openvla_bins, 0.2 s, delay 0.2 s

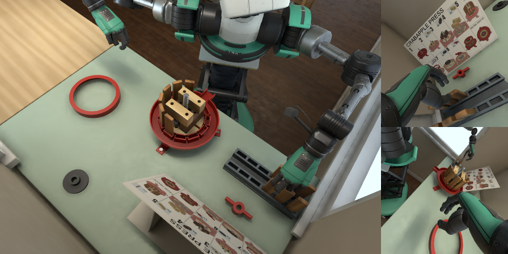R -263 -311 969, -6 50 87, 77 58 -28, 21, tips 15 28 124, 23 64 125, 6 65 126, -10 40 66, -22 39 60. L 261 151 767, -7 50 86, 63 -65 43, 25, tips 15 -27 124, 24 -67 125, 6 -67 125, -10 -40 66, -21 -39 60. Base. Camera 895, 6 -49 -87

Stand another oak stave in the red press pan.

128 128 128 128 128 128 56 128 128 128 128 128 128 128 128 128 128 128 128 128 128 128 128 133 139 129 129 129 64 128 127 128 128 128 128 128 129 128 128 128 128 128 128 128 128 128 128
